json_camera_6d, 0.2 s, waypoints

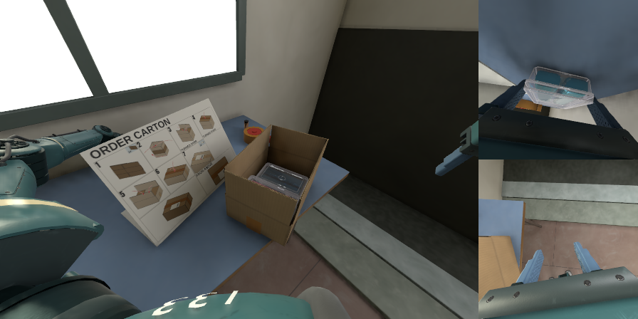R 443 32 334, 19 56 81, 82 36 -44, 60. L -369 -24 764, 54 27 80, -65 -47 59, 110. Base. Head 23 39. Camera 493, 0 -78 -63
{"right": {"position": [0.443, 0.032, 0.334], "rotation": [0.541, -0.745, 0.390, 0.819, 0.363, -0.444], "gripper": 0.060}, "left": {"position": [-0.369, -0.024, 0.764], "rotation": [-0.539, 0.839, 0.080, -0.650, -0.475, 0.593], "gripper": 0.110}, "base": [0.000, 0.000, 0.000], "head": [0.398, 0.679]}

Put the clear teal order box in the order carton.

{"right": {"position": [0.443, 0.032, 0.334], "rotation": [0.542, -0.744, 0.391, 0.819, 0.363, -0.444], "gripper": 0.060}, "left": {"position": [-0.369, -0.020, 0.767], "rotation": [-0.541, 0.838, 0.078, -0.650, -0.475, 0.594], "gripper": 0.110}, "base": [0.000, 0.000, 0.000], "head": [0.395, 0.679]}
